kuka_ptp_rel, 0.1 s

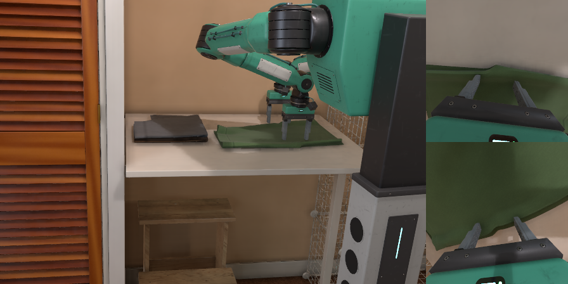R joints 73 8 -96 55 80 -73 56, 699 -22 34, 1 0 -100, 10 100 0, 76. L joints 78 16 -111 100 73 -69 85, 480 0 36, 1 0 -100, 8 100 0, 76. Torso joints 772. Base. Camera -1163 803 620, 91 -27 -33, -26 -96 5

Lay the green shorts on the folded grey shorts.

R: PTP_REL {A1 -0.28, A2 -0.01, A3 -0.04, A4 -0.11, A5 -0.17, A6 0.22, A7 -0.03}
L: PTP_REL {A1 -0.36, A2 0.01, A3 -0.15, A4 -0.32, A5 -0.31, A6 0.24, A7 -0.14}
